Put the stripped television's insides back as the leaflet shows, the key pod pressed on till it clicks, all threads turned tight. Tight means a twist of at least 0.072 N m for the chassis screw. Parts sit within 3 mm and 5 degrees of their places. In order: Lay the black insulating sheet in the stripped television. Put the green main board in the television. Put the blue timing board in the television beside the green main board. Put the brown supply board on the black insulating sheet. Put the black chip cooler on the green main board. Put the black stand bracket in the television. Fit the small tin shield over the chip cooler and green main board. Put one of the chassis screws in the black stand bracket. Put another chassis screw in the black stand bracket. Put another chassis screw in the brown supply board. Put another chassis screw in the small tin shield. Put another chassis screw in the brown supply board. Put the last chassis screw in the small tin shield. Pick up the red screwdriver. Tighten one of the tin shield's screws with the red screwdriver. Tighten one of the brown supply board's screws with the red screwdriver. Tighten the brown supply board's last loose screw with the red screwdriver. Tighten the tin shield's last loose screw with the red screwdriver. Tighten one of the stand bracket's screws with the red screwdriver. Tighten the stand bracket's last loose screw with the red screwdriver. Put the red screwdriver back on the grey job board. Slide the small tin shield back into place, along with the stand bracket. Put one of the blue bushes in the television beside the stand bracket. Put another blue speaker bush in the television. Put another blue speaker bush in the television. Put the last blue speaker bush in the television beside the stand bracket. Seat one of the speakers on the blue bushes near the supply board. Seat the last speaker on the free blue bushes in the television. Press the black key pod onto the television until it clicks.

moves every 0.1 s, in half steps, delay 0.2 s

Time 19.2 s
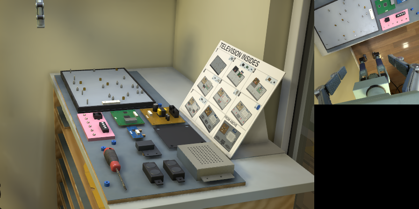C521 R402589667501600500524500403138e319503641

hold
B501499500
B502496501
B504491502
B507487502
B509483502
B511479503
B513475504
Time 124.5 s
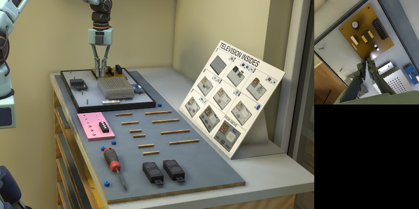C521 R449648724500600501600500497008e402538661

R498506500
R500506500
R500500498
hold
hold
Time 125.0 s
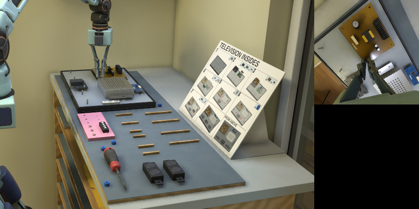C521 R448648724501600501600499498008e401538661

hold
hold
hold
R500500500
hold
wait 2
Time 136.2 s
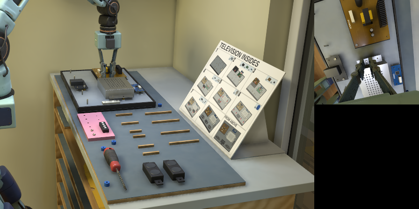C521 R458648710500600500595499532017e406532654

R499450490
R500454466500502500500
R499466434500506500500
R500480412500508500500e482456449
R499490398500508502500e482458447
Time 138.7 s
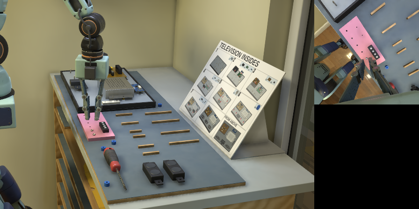C521 R456647600500600501600500498017e402507607

R500504500500502500500
R500500502
hold
hold
hold
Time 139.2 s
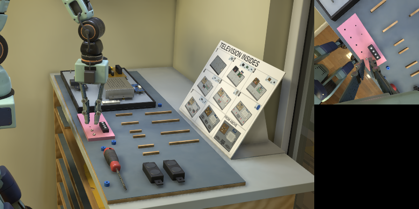C521 R456648600500600500600500497017e404508607

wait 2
R500518500
R500534498
R500534498
R500526500500498500500
R498514500
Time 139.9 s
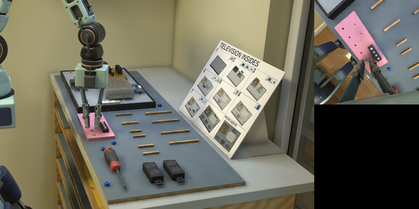C521 R456654600500600500600500497017e409510609

hold
hold
R500502500500500500491
hold
hold
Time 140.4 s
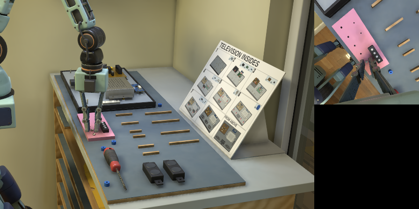C521 R456655600501600500600499498017e410511610

hold
R498502498500500500497
hold
hold
hold
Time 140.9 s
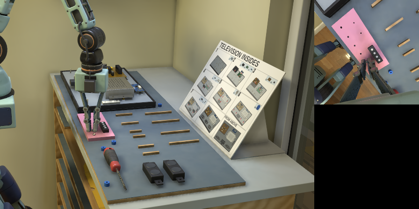C521 R456655599501600500600499498008e410511609

R500490500
R500476500
R500460500
R500450500
R502456500
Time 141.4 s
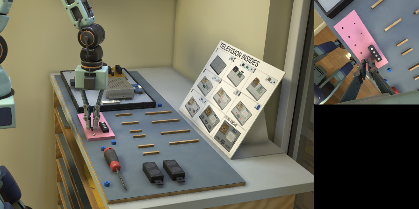C521 R456650599501600500600499498008e406509608

R502472500
R502486500
hold
hold
hold
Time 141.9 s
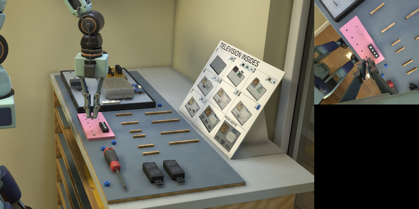C521 R456643599501600500600500498008e399506604

B500501500
B500505500
B500511500
B499517500
B499522500
B499526500
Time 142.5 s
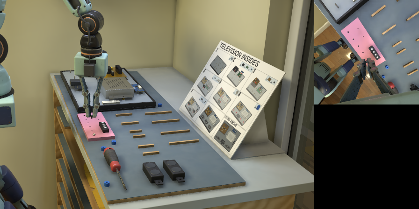C521 R455643603500600500600500498008e398506608

B499530500
B499533500
B499535500
B498536500
B498535500
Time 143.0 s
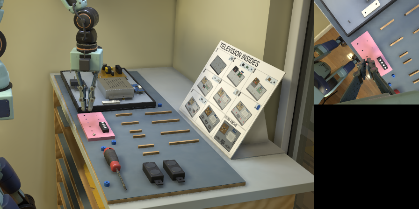C521 R449643619500600500600500498008e392506624

B499534500
B499531500
B499529500
B499526500
B499521500
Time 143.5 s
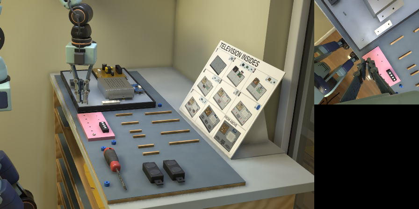C521 R442643636500600500600500498008e385506641

B499516500
B500511500
hold
hold
hold
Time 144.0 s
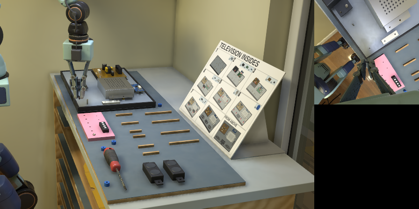C521 R439643644501600500600499498008e382506649

hold
hold
R500490500
R500480502
R503468514
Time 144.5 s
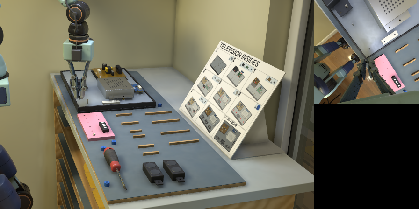C521 R440642643501600500600499498008e382506648

R506460532
R513466563
R516480587
R521492601
R521498605
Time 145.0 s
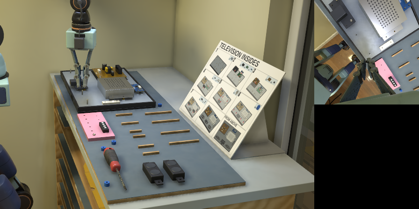C521 R442634656501600500600499498008e377505647

R519500603
R521500605
R521500605
R520500607
R521500605e516524559
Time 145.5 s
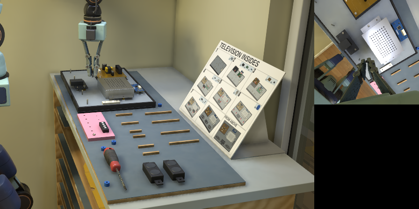C521 R448634685500600500600500498008e383509661

R521500605
R521502605
R521502603
R521500605
R519500605
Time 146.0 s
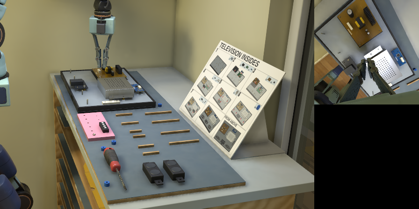C521 R453634714500600500600500498008e389517677

R521500605502502500500
R521502605
R521502605e518556559
R521504605
R519512601502500498500
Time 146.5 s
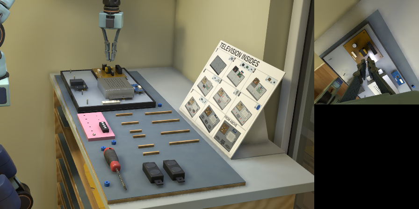C521 R459634743500600500600500497008e395531693

R518522587
R514536559
R508550531
R505546510
R502532502
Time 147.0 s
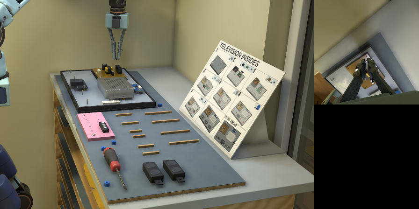C521 R462642763500600500600500497008e402548704

R500516498
R500506498
R500502500
hold
R500500500
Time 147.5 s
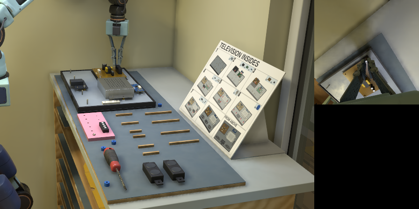C521 R463646763500600501600500497008e402549705

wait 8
R498504500
R498508500498498502500
R500512500
R502510500500500500500
R500506500
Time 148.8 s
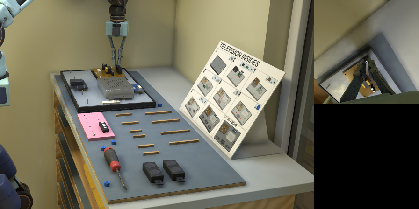C521 R462647763500600500600500498008e403551705

hold
hold
R500500500500500500509
hold
R500500500
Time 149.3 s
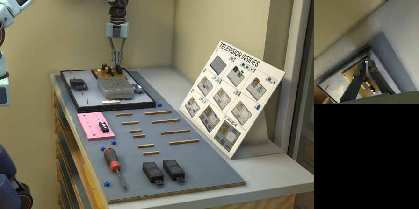C521 R463649763500600500600500498009e403551705

hold
R500500500
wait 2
R500492500
R500478500
R500460498
R499448492
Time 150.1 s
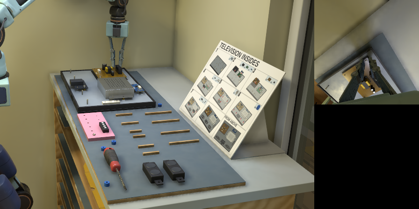C521 R463646763500600500600500498017e403550705

R499450464
R499462434
R498476410e477434458
R497490396e477436454
R496498390e482442447
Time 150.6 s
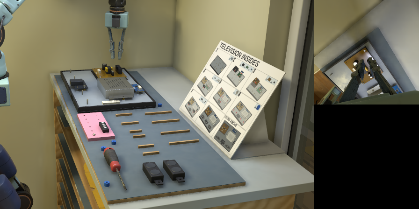C521 R462635750500600501600500498017e399536697

R498498388e486450447
R498498390
R498500390
R496500390
R496500390
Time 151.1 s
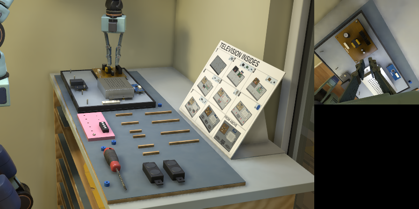C521 R462635720500600501600500498017e395522682

R498500388
R498500390
R498498390e491478459
R496498388
R496500392
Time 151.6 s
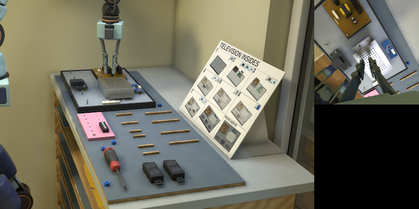C521 R461635689500600501600500498017e393514668

R498500390
R498500392
R498500390
R498500390500500500500
R498500392
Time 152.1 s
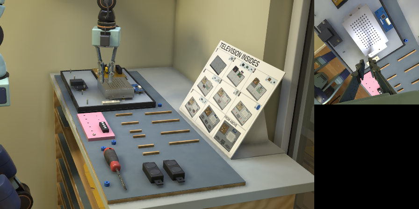C521 R460635658500600500600500498017e392510656

R498500390
R498500392e510500477
R496500390e515504479
R496500390
R498500390
